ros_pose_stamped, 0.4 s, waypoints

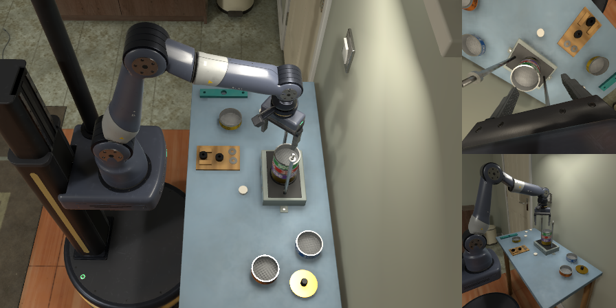R 522 12 210, 1 0 -100, -80 59 -1, 90. Base. Camera 390 -737 1284, 0 54 -84, 100 1 1
pose: {position: {x: 0.5220, y: 0.0116, z: 0.2095}, orientation: {x: -0.450, y: 0.893, z: -0.002, w: 0.003}}
gripper: {position: 0.0901}
base: {forward: 0.0000, left: 0.0000, turn_left: 0.000}

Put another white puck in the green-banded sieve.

pose: {position: {x: 0.4477, y: 0.0968, z: 0.2043}, orientation: {x: -0.450, y: 0.893, z: -0.001, w: 0.002}}
